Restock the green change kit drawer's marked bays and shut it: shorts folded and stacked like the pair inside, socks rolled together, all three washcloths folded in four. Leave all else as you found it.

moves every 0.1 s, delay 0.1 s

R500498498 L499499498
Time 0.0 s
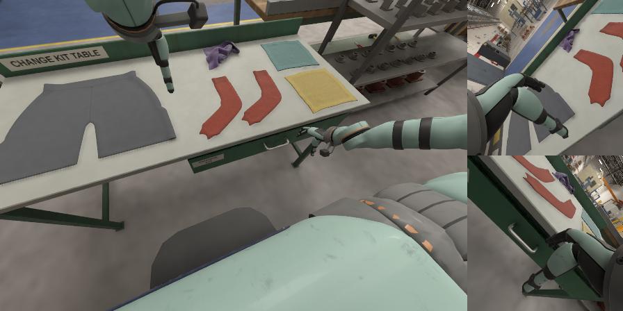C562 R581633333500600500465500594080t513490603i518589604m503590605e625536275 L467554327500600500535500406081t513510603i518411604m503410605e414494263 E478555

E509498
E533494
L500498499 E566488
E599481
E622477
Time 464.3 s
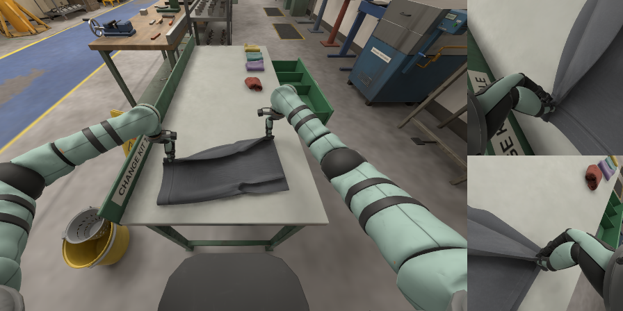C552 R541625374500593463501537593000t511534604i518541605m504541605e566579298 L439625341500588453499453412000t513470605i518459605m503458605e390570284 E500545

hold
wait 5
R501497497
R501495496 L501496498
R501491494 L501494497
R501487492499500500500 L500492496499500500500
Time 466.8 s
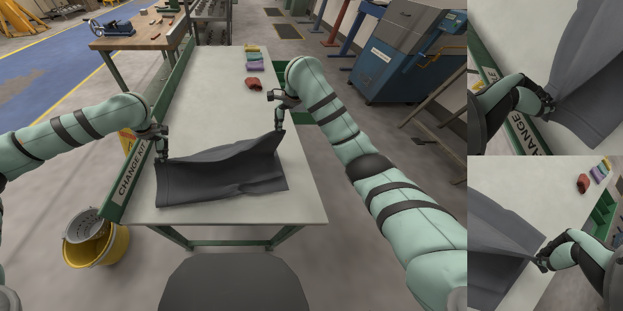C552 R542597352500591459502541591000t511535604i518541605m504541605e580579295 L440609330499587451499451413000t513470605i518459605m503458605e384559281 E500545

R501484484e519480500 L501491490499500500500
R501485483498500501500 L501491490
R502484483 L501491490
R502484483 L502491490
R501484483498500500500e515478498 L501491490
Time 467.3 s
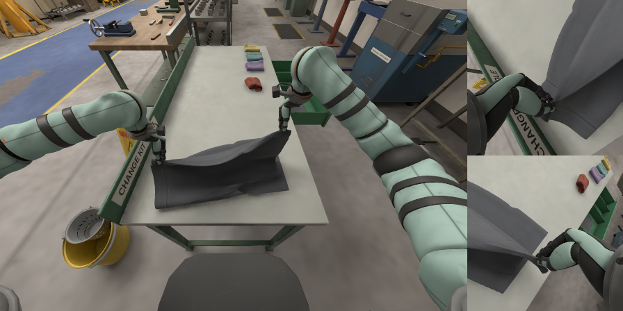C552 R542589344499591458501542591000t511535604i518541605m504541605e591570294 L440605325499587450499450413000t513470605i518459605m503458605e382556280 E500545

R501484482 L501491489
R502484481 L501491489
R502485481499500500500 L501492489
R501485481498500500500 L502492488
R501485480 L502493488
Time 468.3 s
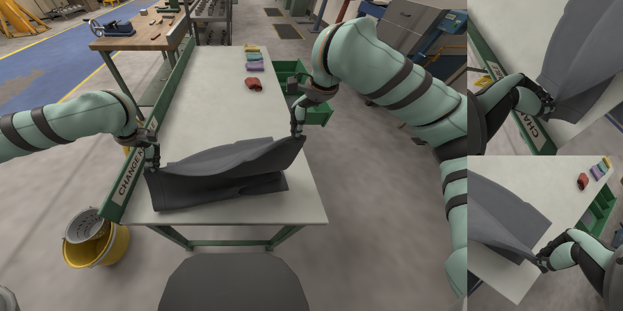C552 R543575323500589455501545589000t511535604i518541605m504541605e604551289 L441599313499587450499450413000t513470605i518459605m503458605e378549275 E500545

R501494480499500501500 L500498489
R501497480498500500500 L501500488
R501501480 L501502488
R501504481e506504495 L500502489
R500505484 L500502491e498505497
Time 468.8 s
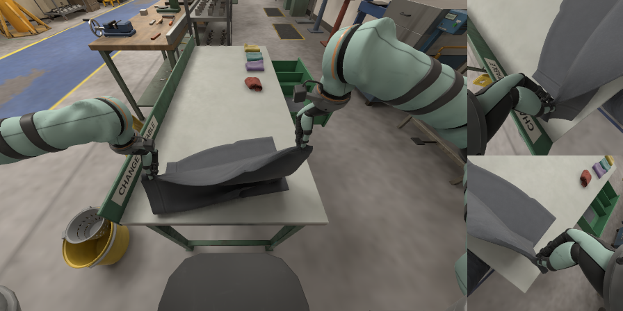C552 R543575312500588453502547588000t511535604i518541605m504541605e609547285 L441600307499587450499450413000t513470605i518459605m503458605e376548272 E500545

R500505487 L500502493
R501503491 L500502495
R501501494 L500500496
hold
R500499498
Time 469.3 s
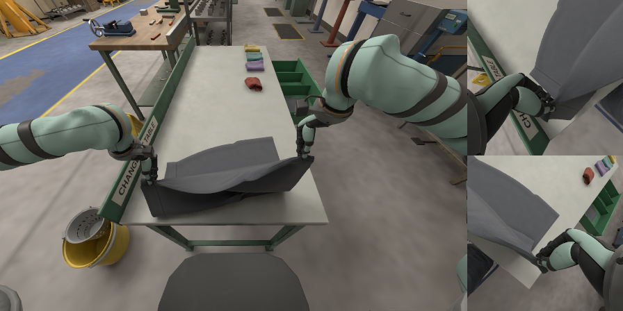C552 R543577307500588453502547588000t511535604i518541605m504541605e611549284 L441601305499587450499450413000t513470605i518459605m503458605e375549271 E500545

hold
hold
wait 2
R500498500 L500499500
hold
hold
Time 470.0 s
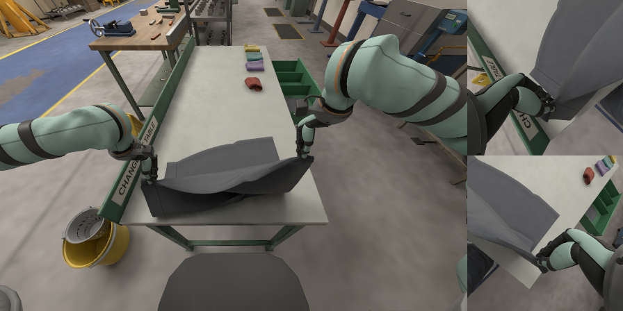C552 R543577307500588453501547588000t511535604i518541605m504541605e610548284 L441601305499586450499450414000t513470605i518459605m503458605e375549271 E500545

R500499499
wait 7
R501497499 L500498499
R501494499499500501500 L500497498499500500500
R501490498498500501500 L499495498498500500500
R501487498498500500500 L499493498497500500500
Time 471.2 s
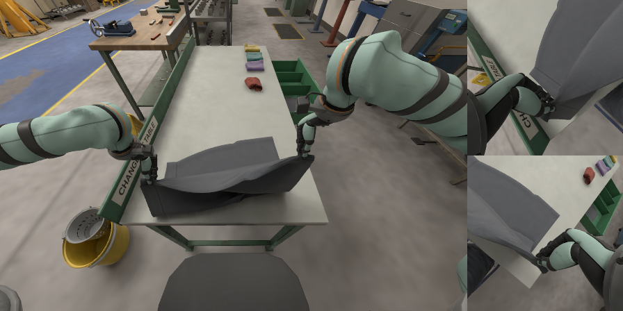C552 R543576307499588452501548588000t511535604i518541605m504541605e611548284 L441601305499586449499449414000t513470605i518459605m503458605e375549271 E500545

R501485498497500500500 L498491497496500500500
R501483498496500500500 L498490497496500500500
R501482498496500500500 L498490497495500500500
R501482498496500500500e498481499 L498491497495500500500
R501484498496500500500 L498492498496500500500
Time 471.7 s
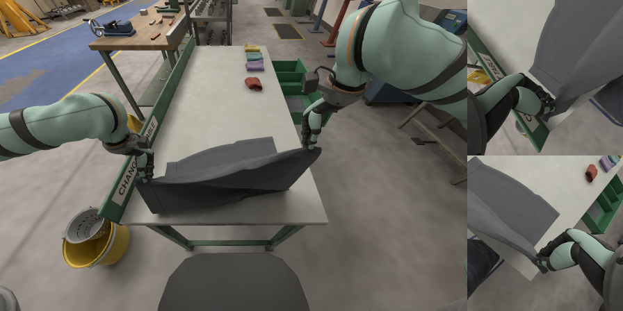C552 R543567307499584446501554584000t511535604i518541605m504541605e610540284 L440596304499582442499442418000t513470605i518459605m503458605e375546271 E500545

R502486498497500500500 L498492498497500500500
R502490498498500500500 L499494498498500500500
R501493499 L499496498498500500500
hold
hold
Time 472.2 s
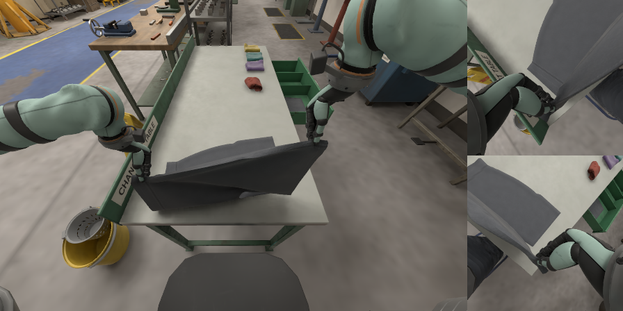C552 R544562306499582443501557582000t511535604i518541605m504541605e610534283 L439594303499579438499438421000t513470605i518459605m503458605e375544271 E500545

hold
hold
hold
hold
hold
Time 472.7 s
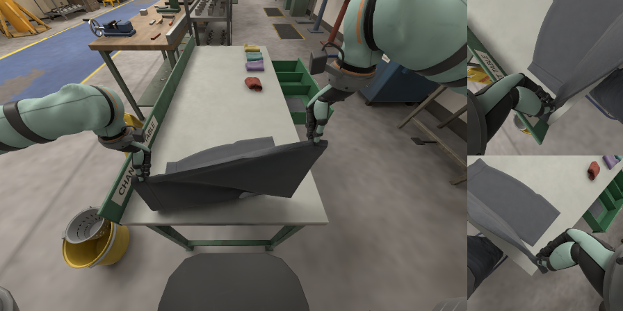C552 R544562306499582443501557582000t511535604i518541605m504541605e610534283 L439594303499579438499438421000t513470605i518459605m503458605e375544271 E500545

hold
hold
hold
hold
hold
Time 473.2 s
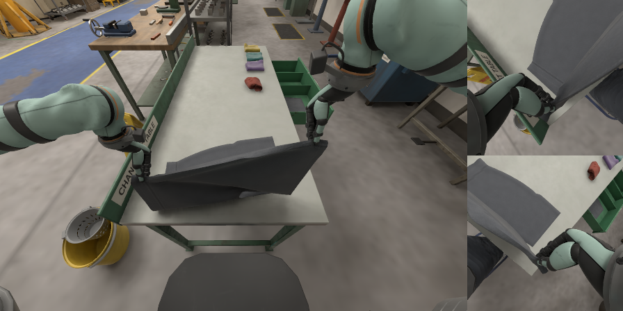C552 R544562306499582443501557582000t511535604i518541605m504541605e610534283 L439594303499579438499438421000t513470605i518459605m503458605e375544271 E500545

hold
hold
hold
hold
hold
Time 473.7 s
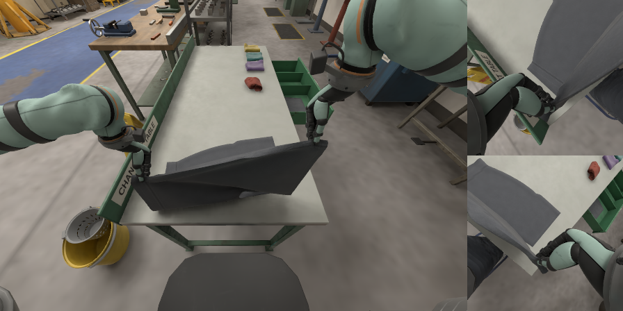C552 R544562306499582443501557582000t511535604i518541605m504541605e610534283 L439594303499579438499438421000t513470605i518459605m503458605e375544271 E500545

hold
hold
hold
hold
hold
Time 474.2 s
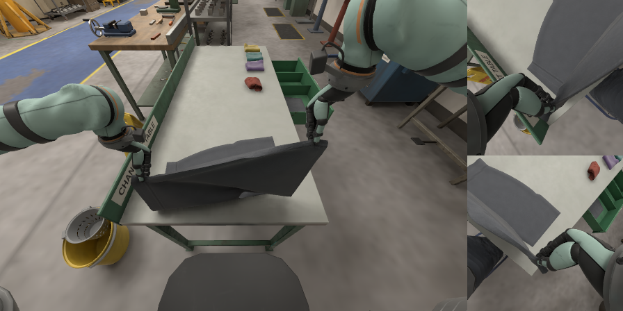C552 R544562306499582443501557582000t511535604i518541605m504541605e610534283 L439594303499579438499438421000t513470605i518459605m503458605e375544271 E500545

hold
hold
hold
hold
hold
hold
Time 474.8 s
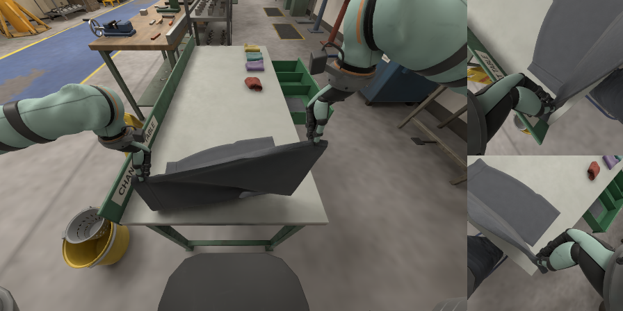C552 R544562306499582443501557582000t511535604i518541605m504541605e610534283 L439594303499579438499438421000t513470605i518459605m503458605e375544271 E500545

hold
hold
R500499500 L500499500
R500501501 L500500501
R501504503 L500501503499500500500
R501507506 L499503505
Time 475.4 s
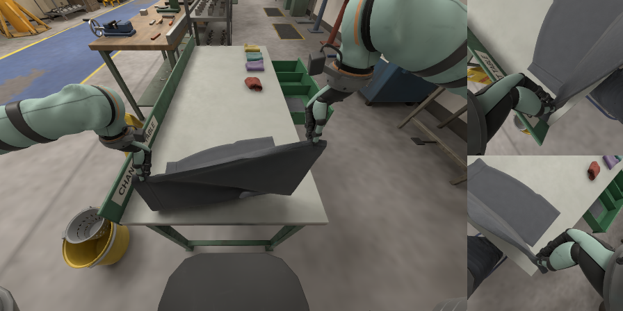C552 R544563307499582443501557582000t511535604i518541605m504541605e609534283 L439594304499579438499438421000t513470605i518459605m503458605e376545272 E500545

R500510509 L499504508498500500500
R500511510 L499505509
R500512512499500500500 L499505510498500501500
R500512513 L499505509498500501500
R500512513499500500500 L499505509498500500500
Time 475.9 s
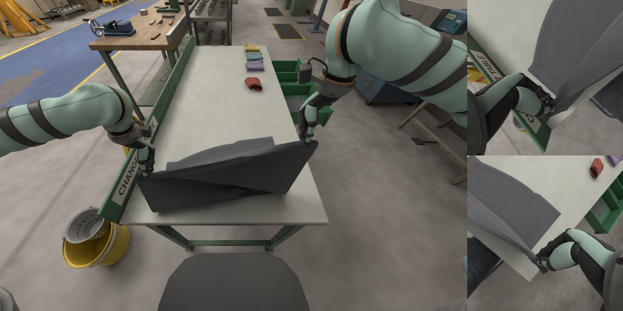C552 R544570313499581442501558581000t511535604i518541605m504541605e608540285 L438597309499576435499435424000t513470605i518459605m503458605e378547275 E500545

R500511513499500500500 L499506509498500500500
R500511514499500500500 L499506509
R501511514499500499500 L499505509499500500500
R500511513499500500500 L500505509498500500500
R500511514499500500500 L500505509498500500500
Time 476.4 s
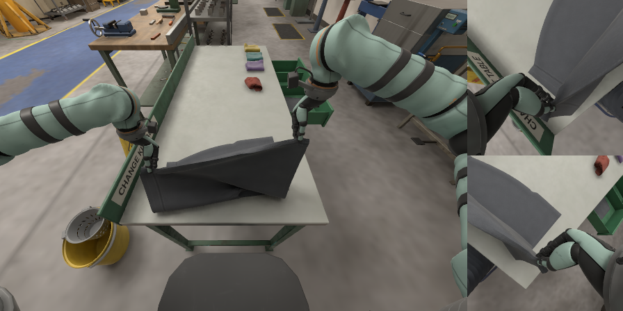C552 R544577322499580440501560580000t511535604i518541605m504541605e605545289 L438601314499573432499432427000t513470605i518459605m503458605e380551278 E500545

R500511514499500500500 L500505508498500500500
R500511513 L499506507
R500511513 L500506507
R500512512501500500500 L500505507499500500500
R500512512 L500505507
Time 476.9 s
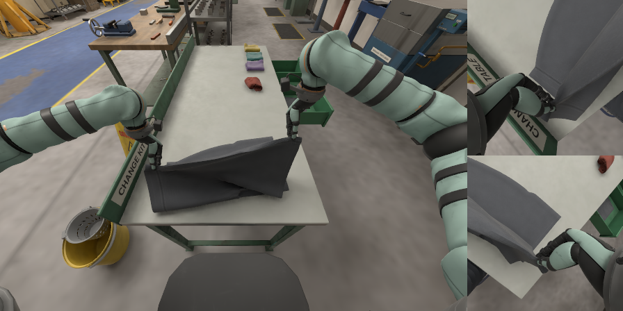C552 R544584330499579438501562579000t511535604i518541605m504542605e601551292 L438605319499571430499430429000t513470605i518459605m503458605e383554282 E500545

R500512513501500500500e489517505 L500506506
R500513513 L500506506
R499513512501500500500 L500505507500500500500
R499512512502500500500 L500505506
R500512512 L500506506499500500500
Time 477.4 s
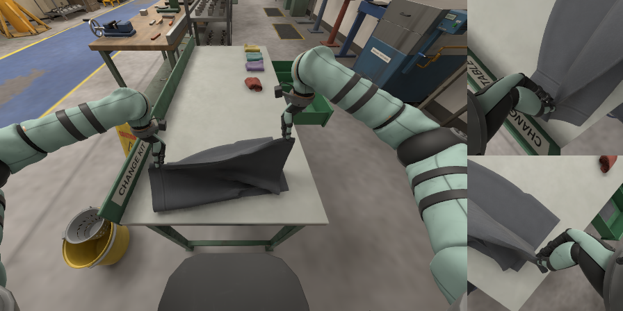C552 R544592338499579439501561579000t511535604i518541605m504542605e596559294 L438609324499571429499429429000t513470605i518459605m503458605e386557284 E500545

R500513512 L500506506
R499512512 L500505505
R499512512 L500505505
R500512512502500500500 L500505505500500500500e507510505
R500512512 L500505505
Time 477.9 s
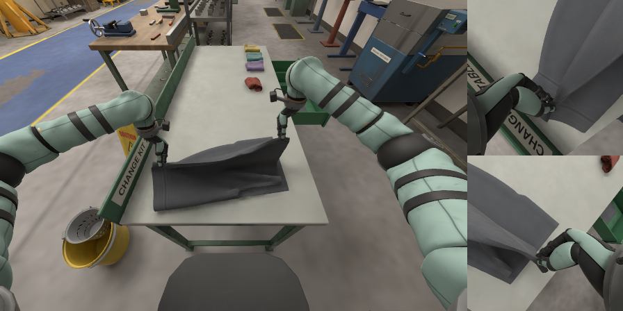C552 R543600345499580440501560580000t511535604i518541605m504541605e590565296 L438613327499570428499428430000t513470605i518459605m503458605e388559286 E500545

R500512512502500500500 L501505504
R499512511503500500500 L501505505
R499512511 L500505505
R500512511502500499500 L500505504
R499512511503500500500 L500505504
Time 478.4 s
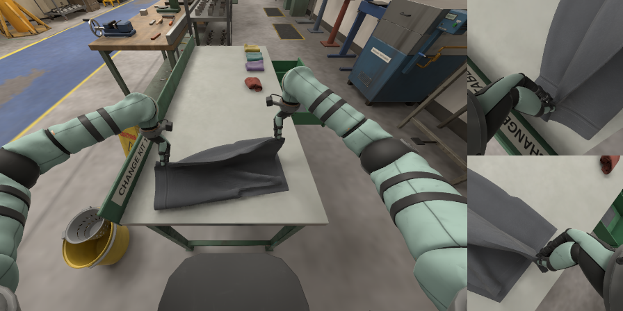C552 R543608353499582443501557582000t511535604i518541605m504541605e585570297 L438617331499570428499428430000t513470605i518459605m503458605e391563288 E500545

R499512511503500500500 L501504504
R500512511503500500500 L501504504
R500512511503500500500 L501505504
R500512511503500500500 L501505503
R499511510503500500500 L501504503
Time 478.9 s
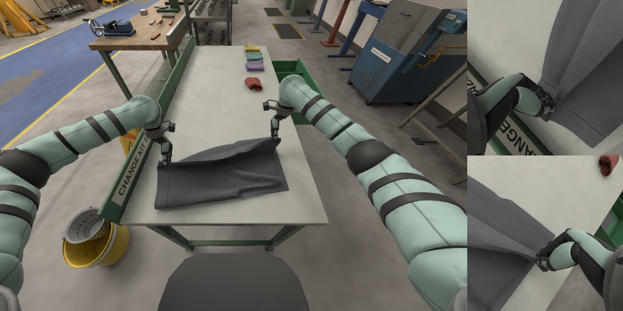C552 R543615360499585447501553584000t511535604i518541605m504541605e579572298 L438621334499570428499428430000t513470605i518459605m503458605e393566289 E500545

R499510509 L501504503
R499509507502500500500 L501503502
R500506506i496474484 L501502501
R500503503502500500500 L501501501
R500501501
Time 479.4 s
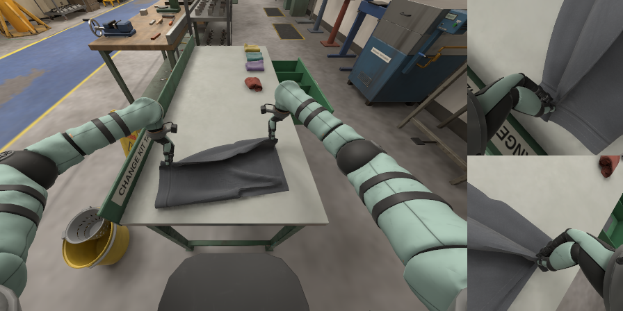C552 R542621365499586449501551586000t511535604i518541605m504541605e573573299 L439623335499570428499428430000t513470605i518459605m503458605e395567290 E500545

R501500500
hold
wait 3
R501498498
R501498497
hold
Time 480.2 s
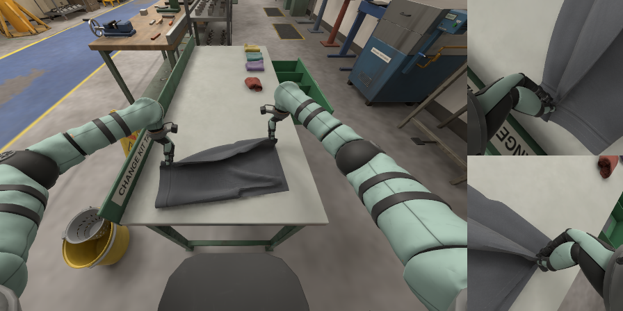C552 R542622366499587450501550587000t511535604i518541605m504541605e573573299 L439623336499570428499428430000t513470605i518459605m503458605e395568290 E500545

hold
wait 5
R501499500 L500499499
R501499501 L500499500
R500500502 L501499502
R500502504501500500500 L501500503
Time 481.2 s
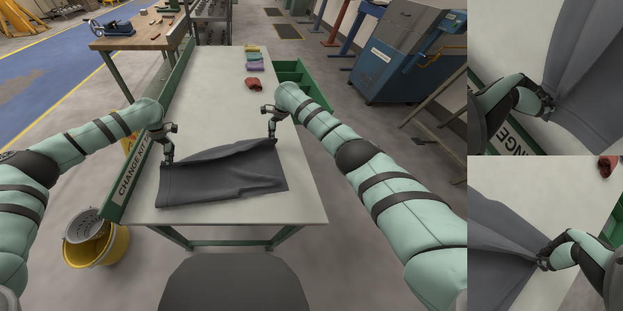C552 R543622366499587450502550587000t511535604i518541605m504541605e573573299 L439624336499570428499428430000t513470605i518459605m503458605e396568290 E500545

R500503505 L501501504
R500503506 L501501504
R499504506501500500500 L501501504
R499504505502500499500 L501501503
R500504505 L501501503
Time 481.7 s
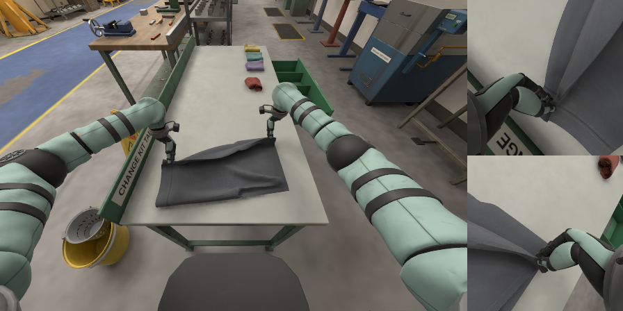C552 R542625370499587451502549587000t511535604i518541605m504541605e567571301 L439625339499570428499428430000t513470605i518459605m503458605e398569291 E500545

R499504504501500500500 L502502503
R499505503502500500500 L502502502
R499504502 L502501502
R499502500 L502500501
L501500500
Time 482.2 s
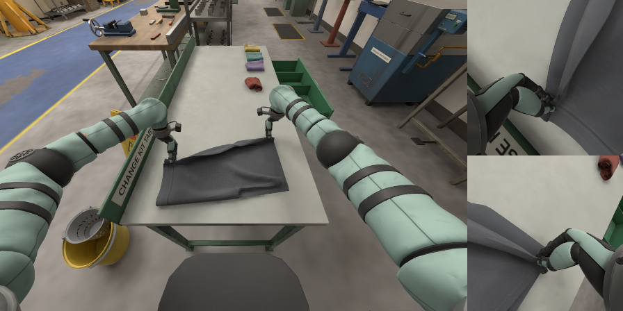C552 R541628374499588453502547588000t511535604i518541605m504542605e560569302 L440627341499570428499428430000t513470605i518459605m503458605e400570293 E500545

hold
R500498497
hold
hold
R501498497
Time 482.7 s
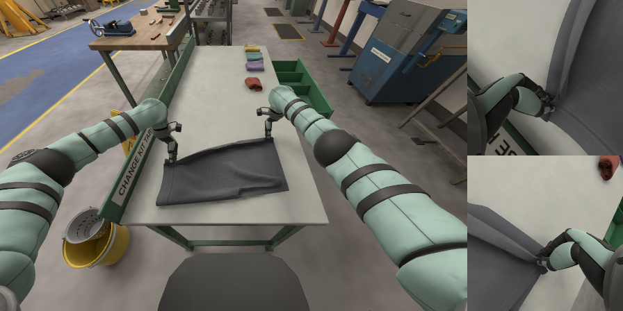C552 R541629374499588453502547588000t511535604i518541605m504542605e558568302 L440627341499570428499428430000t513470605i518459605m503458605e401570293 E500545

hold
hold
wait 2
R501497496502500500500t506533480i496477487m501490494 L501497498502500500500t505463479i496524486m501510493
R501496496504500500500t504515492i499493496m500501498 L501496498504500500500t502481492i499507496m501499498
R501495497506500501500t502492500i500513501m500513500 L501495499505500500500t500503499i500487501m500487500
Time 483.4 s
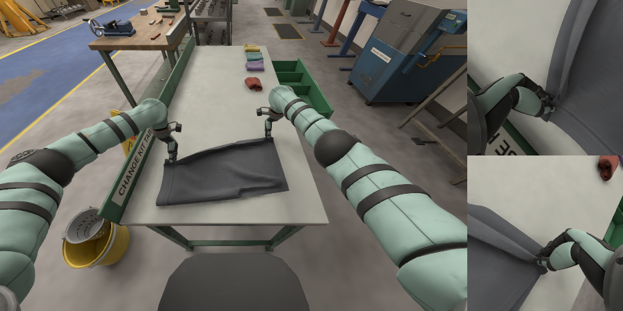C552 R541629374500589454502546589000t511535604i518541605m503541605e560569302 L440627341499571429499429429000t513470605i518459605m504458605e400570292 E500545

R501495497506500501500t502483501i500519501m500518501 L500495499505500500500t499512500i500482501m499483500
R501497497504500500500t502481501i499520500m501518501 L500497499504500500500t499515500i499481499m499483500
Rt500487500i499512499m501510500 L500498499i499488499m499491500
Rt500495500i499504499m501503500 Lt500505500i500496499m500497500
Lt500501500
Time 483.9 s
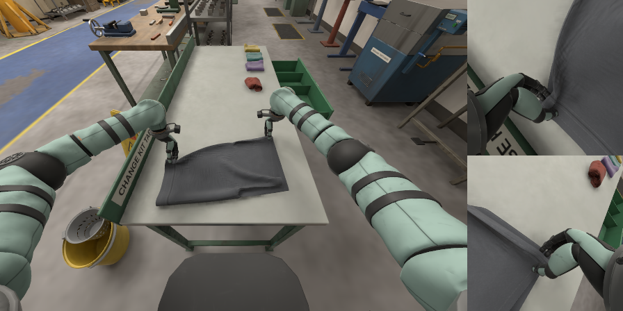C552 R541628374499592461502539592030t513518604i518561605m503561605e568574300 L440626341499576435499435424030t512482605i518439605m503439605e397570291 E500545

Rt500501500i500499500 Lt500499500i500502500m500501500
Rt500501500
Li500501500
hold
R501498499501500500500 L501498499501500500500
R500498501502500500500 L501498499503500500500
R500499503504500500500 L500497499507500500500
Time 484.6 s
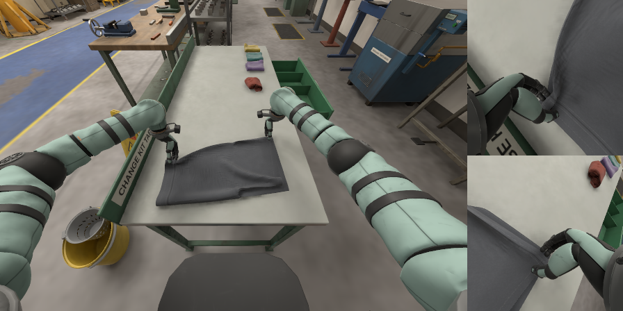C552 R541628374499592462502538592030t513518604i518561605m504561605e568574300 L440626341499576435499435424030t513482605i518439605m503439605e397570291 E500545

R500499505506500500500 L500496499510500500500
R501499507507500500500 L500496500512500500500
R501498508508500500500 L500497502514500500500
R501498510509500500500 L500497504515500500500
R501498511509500501500 L501497505514500500500
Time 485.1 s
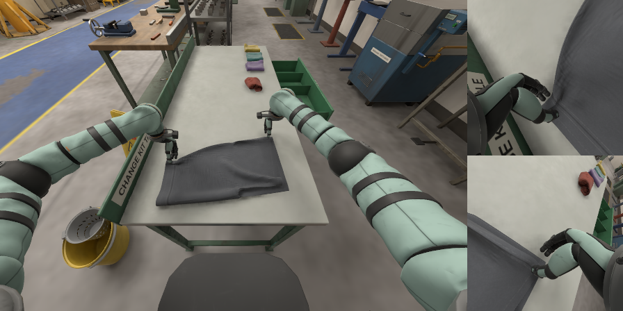C552 R541628380500596473502527596030t513518604i518561605m504561605e569574300 L440626343500589454498454411030t513482605i518439605m503439605e392570286 E500545

R500498511509500501500 L501497506514500500500
R500498510509500500500 L501497507514500500500
R500498506508500500500 L501498509513500500500
R501498503506500500500 L500499512511500500500
R501496501504500500500 L500498515510500500500
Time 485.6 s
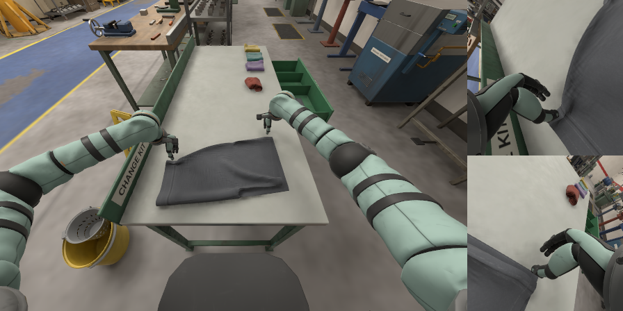C552 R541628386500599489502511599030t513518604i518561605m504561605e570575299 L440625349500598478498478402030t513482605i518439605m503439605e388573281 E500545

R501495501503500500500 L501498514509500500500
R500493500502500500500 L501498509507500500500
R500490500502500500500 L500496504506500501500
R501488500502500500500 L500492502504500501500
R501486499502500500500 L501488501503500500500
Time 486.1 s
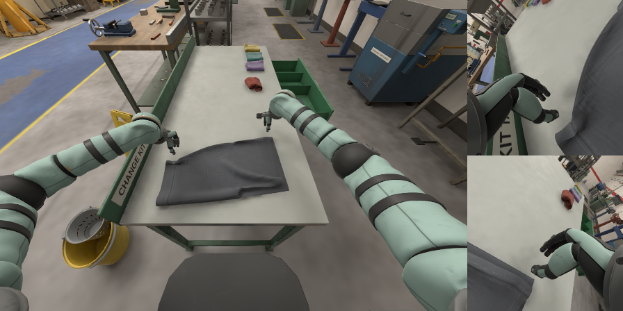C552 R541625387500600493502507600030t513518604i518561605m504561605e571575299 L440625355499600491498491400030t513482605i518439605m503439605e388575281 E500545

R500485499502500500500 L501485501503500500500
R501484499502500500500 L501482501503500500500
R501482499503500500500 L501479500503500500500
R501481499 L500477499503500500500
R500482498502500500500 L500478499502500500500
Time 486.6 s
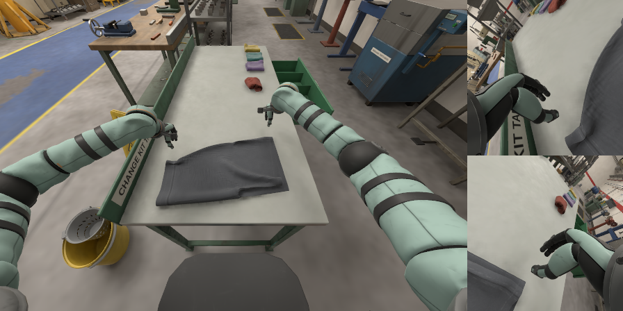C552 R542617388501600498502502600030t513518604i518561605m504561605e575574299 L440616356500600497498497400030t513482605i518439605m503439605e387572281 E500545

R500483498 L501480499502500500500
R501487499501500501500 L501484499
R501492499 L500490499501500500500
R500496498 L500495499
hold
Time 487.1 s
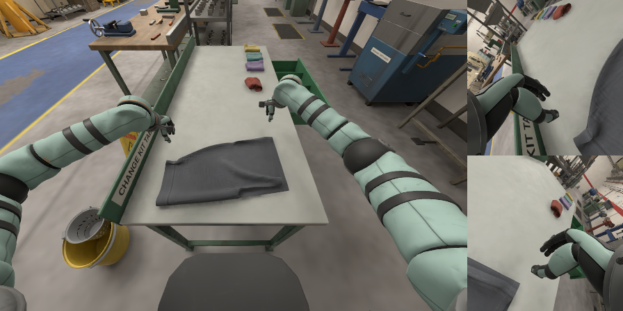C552 R541611388500600500502500600030t513518604i518561605m504561605e577572299 L440608356500600500498500400030t513482605i518439605m503439605e385568281 E500545

L501498499
hold
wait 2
B498498500
B492491500
B484481500
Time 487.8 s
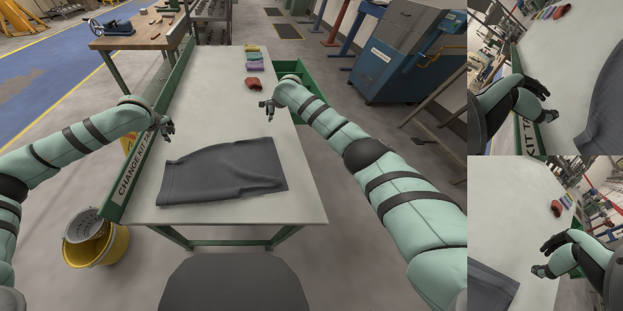C553 R542611388500600499502501600030t513518604i518561605m504561605e577572299 L440608356500600500498500400030t513482605i518439605m503439605e386568281 E500545

R505496496501500500500 B477472500
B471465501
B465458501
B461454500
B460453500
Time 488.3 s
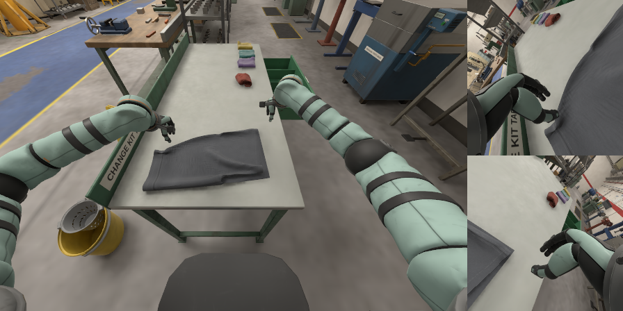C553 R542610388500600500502500600030t513518604i518561605m504561605e575572301 L441608356500600500498500400030t513482605i518439605m503439605e383568283 E500545

B461453501
B463455501
R500500499 B466460500
B472467500
B478474500
